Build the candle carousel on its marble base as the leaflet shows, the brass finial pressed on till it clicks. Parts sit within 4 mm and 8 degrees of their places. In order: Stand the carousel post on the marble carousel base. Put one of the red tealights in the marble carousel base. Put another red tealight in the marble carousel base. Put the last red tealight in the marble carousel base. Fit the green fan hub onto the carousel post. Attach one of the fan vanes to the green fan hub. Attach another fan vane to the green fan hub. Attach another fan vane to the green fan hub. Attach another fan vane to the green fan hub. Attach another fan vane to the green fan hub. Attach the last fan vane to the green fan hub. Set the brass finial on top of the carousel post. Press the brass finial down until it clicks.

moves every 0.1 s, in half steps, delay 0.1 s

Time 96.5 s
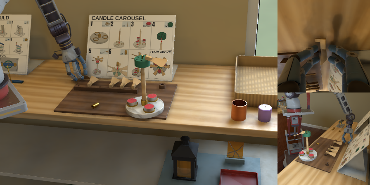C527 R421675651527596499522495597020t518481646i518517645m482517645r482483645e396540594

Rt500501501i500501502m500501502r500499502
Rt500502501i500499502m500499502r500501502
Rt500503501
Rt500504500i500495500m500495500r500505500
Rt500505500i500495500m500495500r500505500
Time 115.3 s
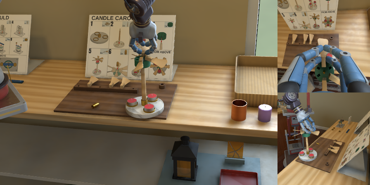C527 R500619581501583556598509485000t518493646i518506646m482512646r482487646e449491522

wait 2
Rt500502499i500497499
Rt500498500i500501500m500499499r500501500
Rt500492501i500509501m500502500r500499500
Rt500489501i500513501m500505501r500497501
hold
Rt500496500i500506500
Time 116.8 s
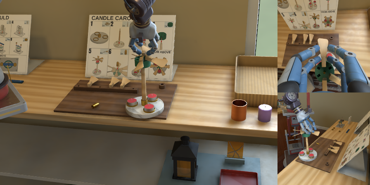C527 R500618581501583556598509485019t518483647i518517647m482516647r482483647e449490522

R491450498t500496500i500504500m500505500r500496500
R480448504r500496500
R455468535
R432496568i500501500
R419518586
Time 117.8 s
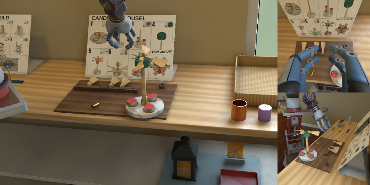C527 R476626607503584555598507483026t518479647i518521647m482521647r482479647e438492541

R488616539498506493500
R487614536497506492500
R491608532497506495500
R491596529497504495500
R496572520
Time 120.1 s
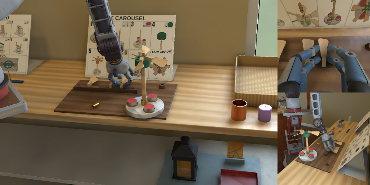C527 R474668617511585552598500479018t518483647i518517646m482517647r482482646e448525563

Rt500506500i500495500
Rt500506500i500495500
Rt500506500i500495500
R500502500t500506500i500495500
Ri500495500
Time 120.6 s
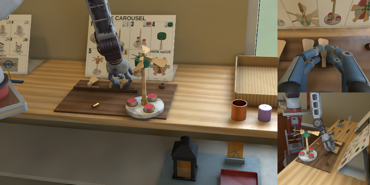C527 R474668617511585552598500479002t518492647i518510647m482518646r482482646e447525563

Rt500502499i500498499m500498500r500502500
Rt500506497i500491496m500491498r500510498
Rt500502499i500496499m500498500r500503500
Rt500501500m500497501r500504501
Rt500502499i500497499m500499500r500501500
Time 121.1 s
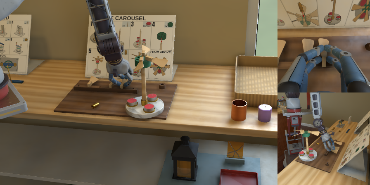C527 R474668617511585552598500479000t518495647i518507647m482513646r482487646e448525563

Rt500505498i500494497m500495498r500505498
Rm500496498
Rt500505498
R500496500i500494498m500496499
R500482500
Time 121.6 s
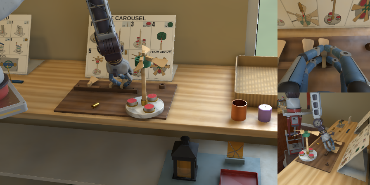C527 R474668617511585552598500479000t518495647i518507647m482513646r482488646e447525563

R500464500t500504498
R501448498500496500500
R504436495498492499500
R511416491497480495500i500495498
R515398486492470488500
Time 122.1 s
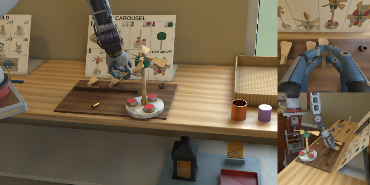C527 R475656616510585552598499483000t518495647i518507647m482513646r482488646e444512558

R518390482487468484500
R518390482486472483500t500503498
R520388480487484481500
R519384477490500481500
R522384471497522485500
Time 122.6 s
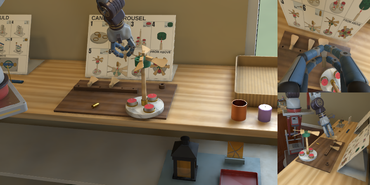C527 R479627611513588545599484505000t518495646i518507647m482513646r482488646e433490545

R527390465505540491500
R534408458511554499500i500496498
R539426452517562504500
R542450444519566508500
R548466438521566510500
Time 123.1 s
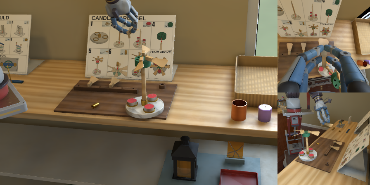C527 R489602601534584542591482462000t518495646i518507647m482513646r482488646e423477531

R554486433519566511500t500503499
R557500427518566510500
R556526422517566511500
R556548419515564513500t500503498
R546558434511548509500
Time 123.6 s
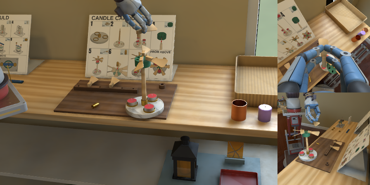C527 R502601584546583532559499419000t518495647i518507647m482513646r482488646e426476527

R530554455506528505500
R515540476503512503500
R506528490
R498516499t500502499i500497498
R500508500
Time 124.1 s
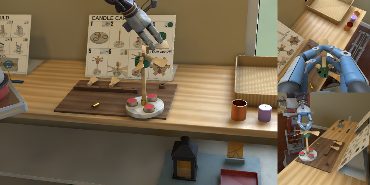C527 R509613573548584525537506407000t518494646i518507646m482513646r482488646e435482528

hold
hold
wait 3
R499502502
R499506502
R499510502
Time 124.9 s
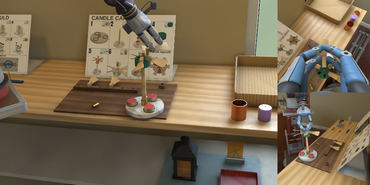C527 R509614573548584525537506407000t518494646i518507646m482513646r482488646e436483528

R499512502
R499510502
R500506500
R501504498
R501504498
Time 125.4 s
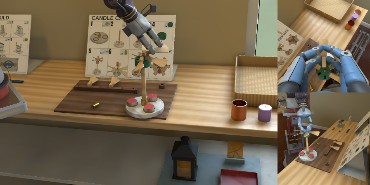C527 R509616573548584525537506407000t518494646i518507646m482513646r482488646e437484529

R500504500
R500504500t500503499
R500506500
R500506500
R500508500
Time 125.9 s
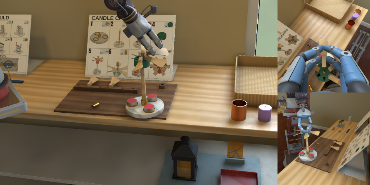C527 R509617573548584525537506407000t518495646i518508646m482513646r482488646e438485530

R500510500
R500510500
R500508500
R500508500
hold
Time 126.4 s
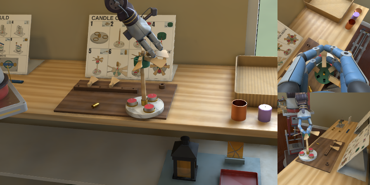C527 R509619573548584525537506407000t518495646i518508646m482513646r482488646e439486530

R500504500
Rt500502499
hold
R500500500
hold
hold
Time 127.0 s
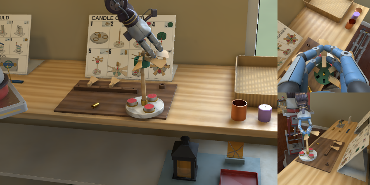C527 R509620573548584525537506407000t518495646i518508646m482513646r482488646e439486531

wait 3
R499500502500500497500
R497498500502500491500
R496498502502498486500
R496496502503498479500
R496496502504498477500
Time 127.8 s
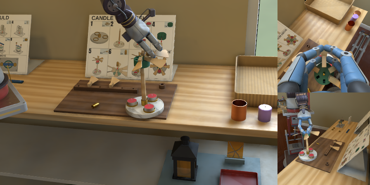C527 R509619573553581526538504408000t518495646i518508646m482513646r482488646e438486531

R494496500504498480500
R496498502503498487500
R497502500
R501506498
R501508498
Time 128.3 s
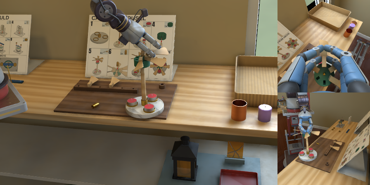C527 R508618574563572529540501408000t518495646i518508646m482513646r482488646e438487533

R500508500
R500500500
hold
hold
hold
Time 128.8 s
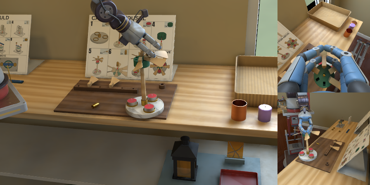C527 R508619573563572529540502408000t518495646i518508646m482513646r482488646e439487533

hold
hold
R500488500
R500478500
R500474500
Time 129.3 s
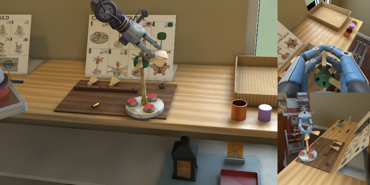C527 R508618573563572528540502408000t518495646i518508646m482513646r482488646e438487533

R500480500
R500488500
R500494500
hold
Ri500496499
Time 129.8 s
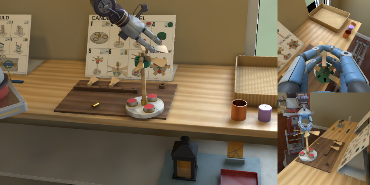C527 R508614573563572529540501408000t518495646i518508646m482513646r482488646e435484531

hold
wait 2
R493484505498498499500
R481468510498494496500
R450462525499482489500
R422470539496470483500
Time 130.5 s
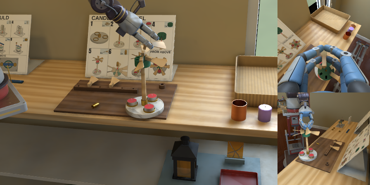C527 R504609576564570532545499411000t518494646i518507646m482513646r482488646e430480530

R403482552495460478500
R401498557497456476500
R407532560497454479500
R418564556499454483500
R425586541500456487500
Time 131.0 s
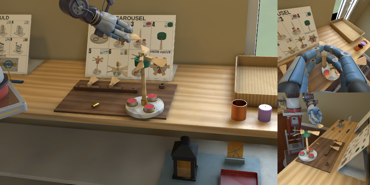C527 R479612591560559554574485434000t518494646i518507646m482513646r482488646e426483540

R424594524504458493500
R423598510507462498500
R422598505510464501500
R420596498512468505500
R420596492513472509500
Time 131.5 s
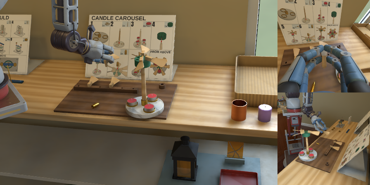C527 R458636595540554574591486461000t518494646i518507646m482513646r482488646e441509557

R421596491514476512500
R421596491514478515500
R424590493510484513500
R434582494505488510500
R456564496
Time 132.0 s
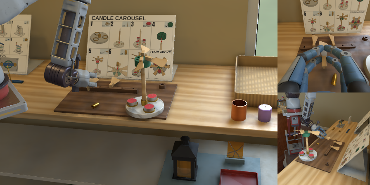C527 R440658594523550584597498475000t518494646i518507646m482513646r482488646e450536566

R480544496
R493522499
R498510499
hold
hold
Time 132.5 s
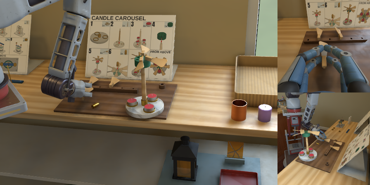C527 R435666593521550584597499477000t518494646i518507646m482513646r482488646e449550571

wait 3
R500502500
R500508500
R500512500
R500512500
R500512500
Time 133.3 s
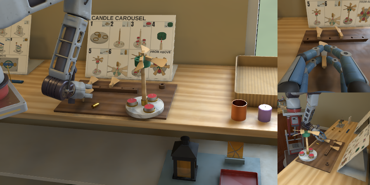C527 R435668593521550584597499477000t518494646i518507646m482513646r482488646e449552571

R500510500
R500508500
R500506500
R500506500
R500504500
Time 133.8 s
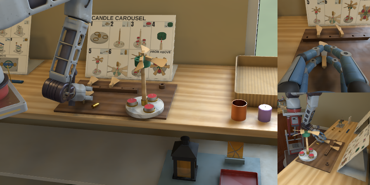C527 R435670593521550584597499477000t518494646i518507646m482513646r482488646e450554571

R500504500
hold
hold
hold
Rt500502499i500497499
Rt500496500i500502500m500500499r500500499
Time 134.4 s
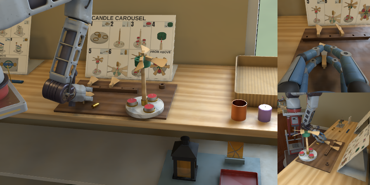C527 R435670593521550584597499477000t518494646i518507646m482513646r482488646e450554571

Rt500488500i500511500m500505500r500495500
Rt500483501i500516501m500507501r500492501
Rt500487500m500507501r500492501
Rt500494500i500507500r500495501
Rt500499500i500502500m500502500
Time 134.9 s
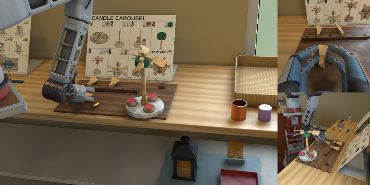C527 R435670593521550584597499477029t518477646i518522647m482520647r482480647e450554571

Rt500501500
Ri500499500
hold
Rt500501500
Ri500499500
Rt500501500
R500498497
R498488487
R495476478
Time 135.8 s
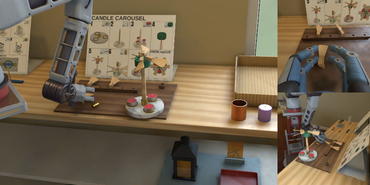C527 R435670593521550584597499477026t518479646i518521647m482521647r482479647e450554571

R493466471
R492458472
R494442479
R498434487
R500444494
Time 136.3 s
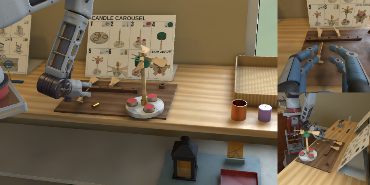C527 R433658586521550584597499477026t518479646i518521647m482521647r482479647e453543566

R498464499
R500482500
hold
hold
hold
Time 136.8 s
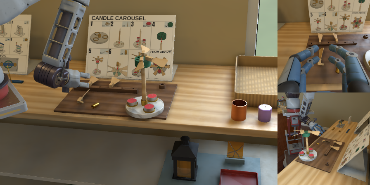C527 R433651586521550584597499477026t518479646i518521647m482521647r482479647e452537565

hold
R500504506498488499500t500498500i500502500m500502500r500498500
R499508510497474497500t500495500i500505500m500505500r500495500
R501510517495458493500
R500510518495444488500
